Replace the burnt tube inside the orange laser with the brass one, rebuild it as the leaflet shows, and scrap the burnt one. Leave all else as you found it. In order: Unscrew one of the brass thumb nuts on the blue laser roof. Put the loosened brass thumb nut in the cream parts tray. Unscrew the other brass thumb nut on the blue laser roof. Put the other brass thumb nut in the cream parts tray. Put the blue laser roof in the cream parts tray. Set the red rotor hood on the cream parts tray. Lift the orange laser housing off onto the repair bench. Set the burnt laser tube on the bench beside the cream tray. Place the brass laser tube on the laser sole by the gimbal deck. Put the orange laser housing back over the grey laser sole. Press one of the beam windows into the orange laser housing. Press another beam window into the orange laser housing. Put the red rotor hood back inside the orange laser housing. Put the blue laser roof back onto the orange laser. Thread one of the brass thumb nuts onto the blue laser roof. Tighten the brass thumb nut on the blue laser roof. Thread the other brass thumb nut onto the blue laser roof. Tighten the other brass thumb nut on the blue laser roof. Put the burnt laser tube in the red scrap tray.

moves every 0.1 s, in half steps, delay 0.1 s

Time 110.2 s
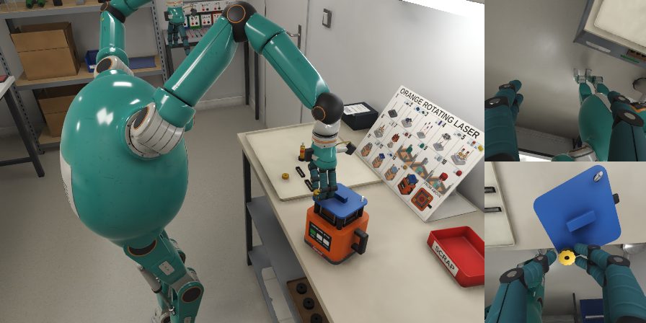C534 R543650432501600501523500403027t500478645i512521646m488522647e494552472 L435599591500600500551500414126t500575645i512426647m488426647e370571613

R500500500500546500500
R501502498499588502500
R500502500499608502500
R502500501500612500500
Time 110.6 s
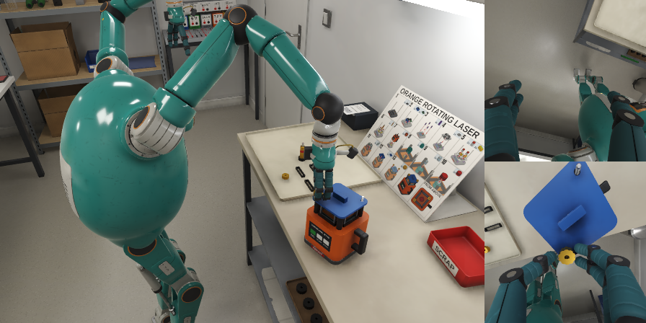C534 R543650432500600500490500401027t500477645i512522646m488522647e495555476 L435599591500600500551500414126t500575645i512426647m488426647e370571613

R502498499500612500500
R501500498500612500500e510534524
R501500498500612500500
R501500498500612500500
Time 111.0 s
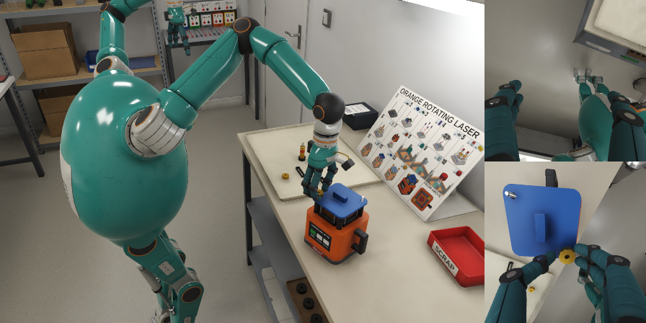C534 R543650432500600500420500440028t500477645i512522646m488522647e498564483 L435599591500600500551500414126t500575645i512426647m488426647e370571613

R501502498500612500500
R501500498500612500500
R498500499500612500500e506528514
R498500499500612500500
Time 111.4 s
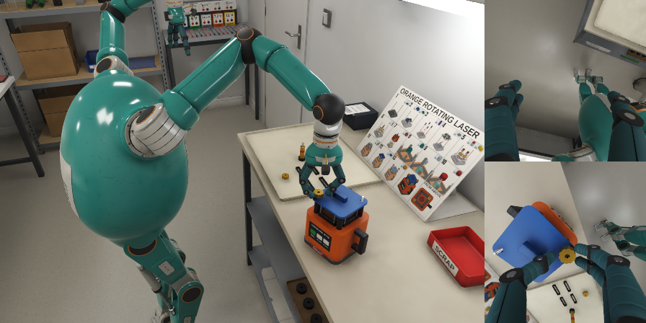C534 R543650431500600500402500519028t500477645i512522646m488522647e500572488 L435599591500600500551500414126t500575645i512426647m488426647e370571613

R499500498500612500500
R499502498500612500500
R498500499500612500500e504524507
R498500499500614500500
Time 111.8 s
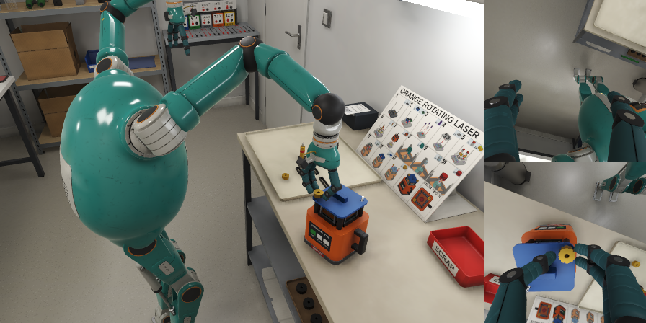C534 R543650431500600500448500585028t500477645i512522646m488522647e501578491 L435599591500600500551500414126t500575645i512426647m488426647e370571613

R498500499500614500500
R498502499500612500500
R498500501500612500500e505518506
R498500501500612500500
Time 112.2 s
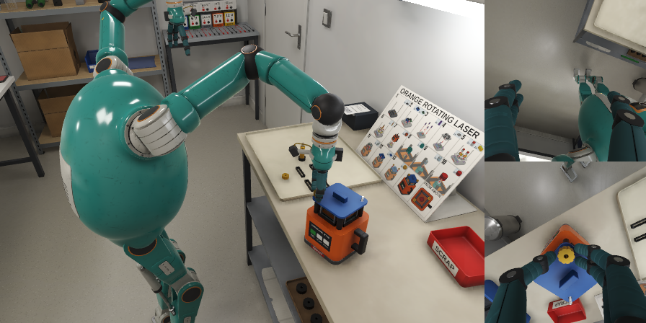C534 R543650431500600500529500596028t500477645i512522646m488522647e502584493 L435599591500600500551500414126t500575645i512426647m488426647e370571613

R498500499500612500500
R500500500501612498500e503520503
R499500502500612500500
R499500502500614500500t500504500i500497500m500495499
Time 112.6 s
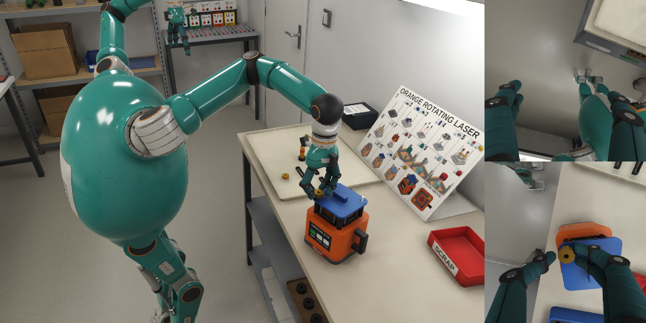C534 R542650431500600500590500544028t500477645i512522646m488522647e503588494 L435599591500600500551500414126t500575645i512426647m488426647e370571613

R499502502500614500500t500505500i500496500m500494499e503518503
R501500502500604500500
R500498500500566500500t500504500i500496500m500496500
R500500500500518500500t500501499i500501500m500499500
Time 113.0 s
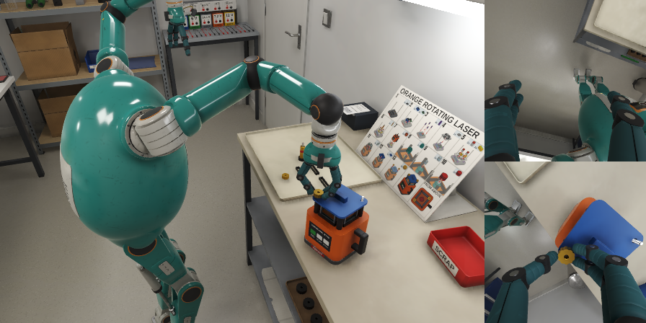C534 R542650432500600500593500464021t500481646i512519646m488518646e503592494 L435599591500600500551500414126t500575645i512426647m488426647e370571613

R500500500500458500500t500505498i500498499m500498499
R500500500500410500500t500509496i500495498m500495498
R501500498500390500500m500494498e497476495
R501500498500388500500t500507498i500496499m500495499
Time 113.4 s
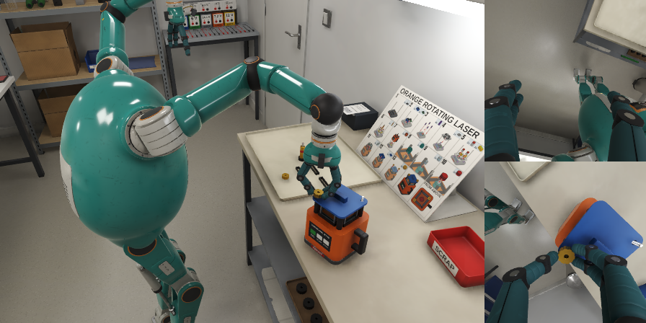C534 R542650431500600500599500486018t500482645i512518646m488517646e503592494 L435599591500600500551500414126t500575645i512426647m488426647e370571613

R502498499500388500500t500508498i500495499
R502498499500388500500t500509497m500494498
R502500499500386500500i500494498e496474493
R502500499500386500500t500511496i500493498m500492497
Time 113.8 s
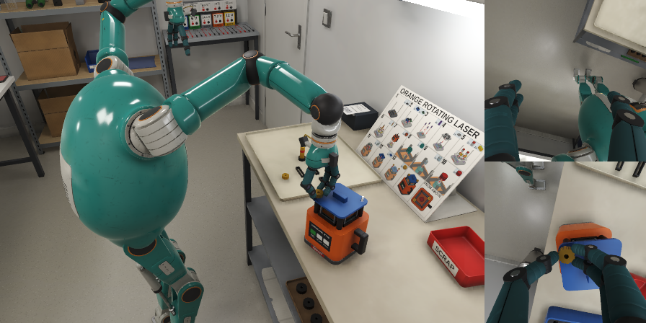C534 R542650431500600500577500563017t500482645i512517646m488517646e503587493 L435599591500600500551500414126t500575645i512426647m488426647e370571613

R502500501500388500500
R502500501500388500500m500493498
R504500501500388500500e496472491
R504498501500388500500
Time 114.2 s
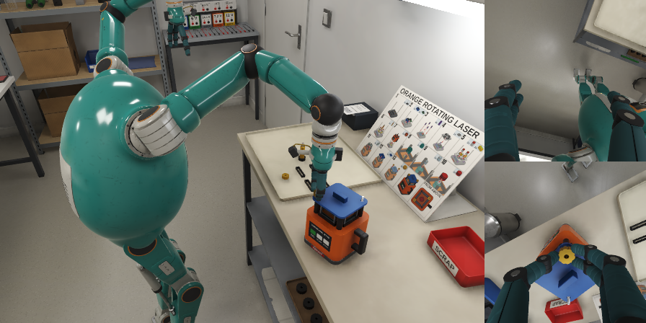C534 R543650431501600500505500600017t500483645i512517646m488516646e502582492 L435599591500600500551500414126t500575645i512426647m488426647e370571613

R502500501500386500500
R501500502500386500500
R501500502498388499500e491468489
R501500502500388500500
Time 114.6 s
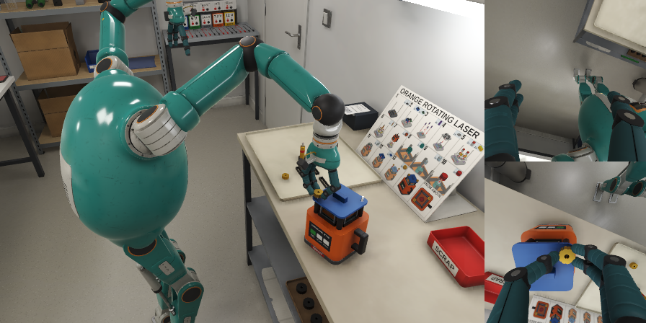C534 R543650431500600501429500571017t500483645i512517646m488516646e501576490 L435599591500600500551500414126t500575645i512426647m488426647e370571613

R501498502500388500500
R501500502500388500500
R501500502500386500500
R499500502500386500500
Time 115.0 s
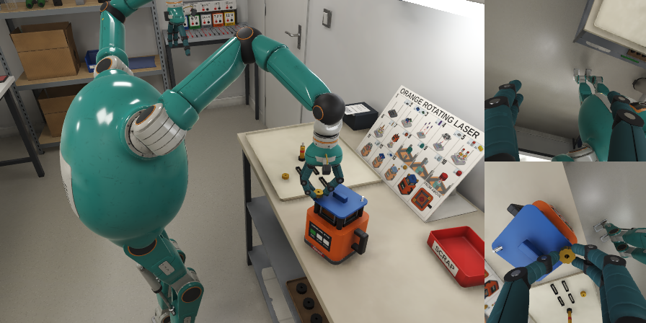C534 R543650431500600500400500496016t500483645i512517646m488517646e499569487 L435599591500600500551500414126t500575645i512426647m488426647e370571613

R499500502501388498500e488460476
R499500502501388498500
R499500502500388500500
R500500500498388499500
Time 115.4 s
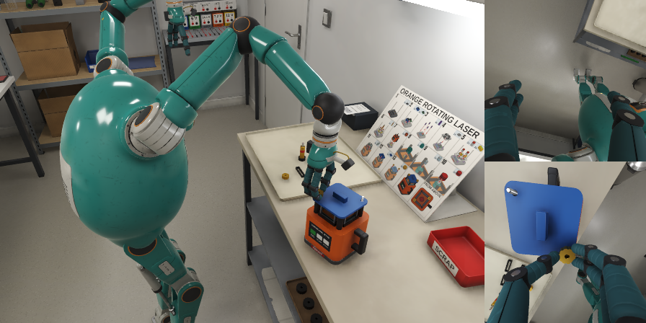C534 R543650432500600501436501423016t500483645i512517646m488517646e497561482 L435599591500600500551500414126t500575645i512426647m488426647e370571613

R500500500500388500500
R500500500500396500500
R502498501501434498500
R502496501501474498500
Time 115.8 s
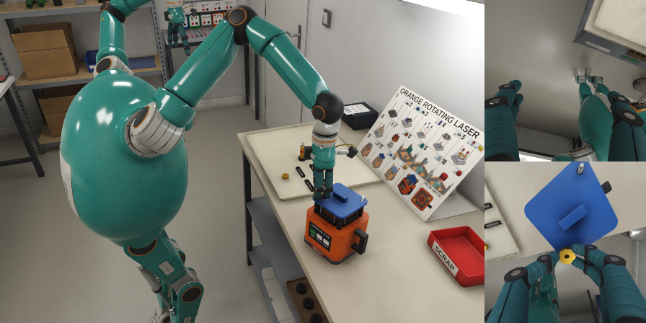C534 R542650432500600500512500401016t500483645i512517646m488517646e495554474 L435599591500600500551500414126t500575645i512426647m488426647e370571613

R502496501500496500500
hold
hold
R502492501
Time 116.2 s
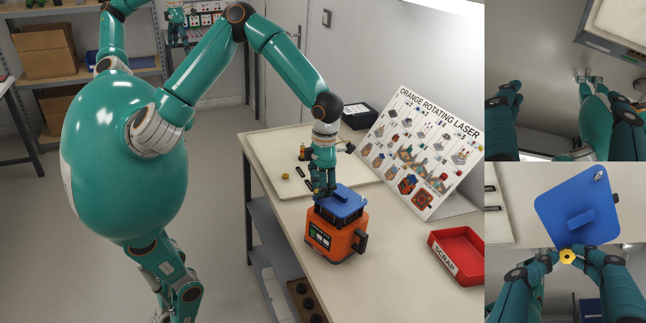C534 R542649432500600500524500403016t500483645i512517646m488517646e494552473 L435599591500600500551500414126t500575645i512426647m488426647e370571613

R502486501
R502484501
R502488501
R500494500
